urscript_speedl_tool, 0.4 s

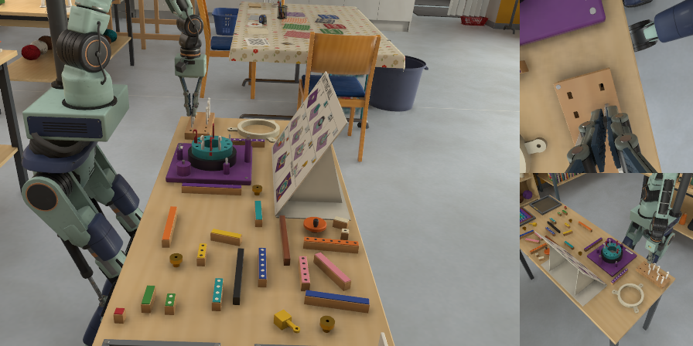R -202 599 1600, 0 100 0, -100 0 0, 4. Base. Camera 686, 2 46 89, 100 -4 0

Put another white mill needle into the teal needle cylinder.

speedl(in_tool([0.000, 0.000, -0.008, 0.00, 0.00, 0.00]), a=5)
rq_move(255)
set_base([0.000, 0.000, 0.000])
